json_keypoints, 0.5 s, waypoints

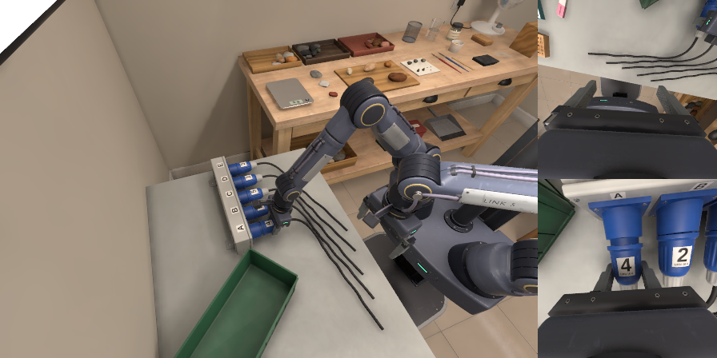R 527 -306 47, 21 -3 -98, -13 -99 0, 46. L 376 -43 315, 0 0 -100, 0 -100 0, 110. Camera 765 100 906, -30 -55 -78, -89 45 2
{"right": {"points": [502.0, -302.5, 164.4, 531.0, -272.9, 47.1, 522.5, -338.2, 47.0]}, "left": {"points": [375.9, -43.4, 434.6, 375.5, -108.1, 314.5, 375.5, 21.9, 314.8]}}

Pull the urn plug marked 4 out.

{"right": {"points": [490.2, -300.7, 154.1, 517.1, -277.8, 36.5, 510.2, -329.5, 36.4]}, "left": {"points": [374.9, -43.2, 435.2, 374.6, -108.0, 315.1, 374.5, 22.0, 315.4]}}
